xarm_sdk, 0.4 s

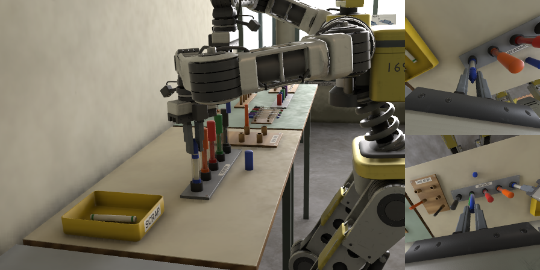R 353 -48 262, 0 0 -100, 3 100 0, 12. L 394 164 120, -1 0 -100, -65 -76 0, 17. Base. Camera 73 1201 464, 27 -92 -28, -96 -26 -5
right.set_servo_cartesian([353.3, -47.7, 262.4, -180.0, -0.2, 178.5])
right.set_gripper_position(90)
left.set_servo_cartesian([393.8, 163.5, 120.3, 179.8, 0.4, -40.7])
left.set_gripper_position(131)
base.move(0.0, 0.0, 0.0)

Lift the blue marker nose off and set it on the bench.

right.set_servo_cartesian([353.4, -47.8, 262.2, -180.0, -0.2, 178.5])
right.set_gripper_position(0)
left.set_servo_cartesian([394.7, 163.1, 121.4, 179.9, 0.4, 9.1])
left.set_gripper_position(0)
